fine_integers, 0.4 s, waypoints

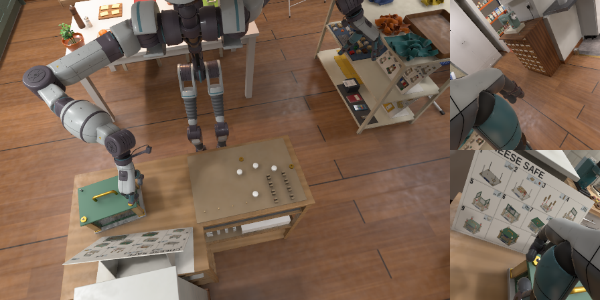R 703 -303 187, -10 3 -99, 96 -26 -10, 19, tips 24 30 133, 25 85 135, 9 54 93. L 267 739 410, 0 1 -100, -38 -93 -1, 119, tips 22 14 152, 30 -130 154, 6 -130 154. Base. Camera 1173 57 1210, -52 3 -86, 12 99 -4
70297,-30282,18707,-24238,-18600,928,1906,2420,3038,13334,2548,8534,13528,855,5435,9272,26660,73930,40954,-30718,6059,93,11900,2153,1360,15192,2990,-12960,15360,580,-13013,15448,0,0,0

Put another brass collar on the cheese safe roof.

64980,-16612,14957,-25336,-16921,923,1920,2426,3072,13332,2465,8521,13507,856,5446,9198,26712,73938,40942,-30723,6065,84,11900,2153,1360,15192,2990,-12960,15360,580,-13013,15448,4,2,0
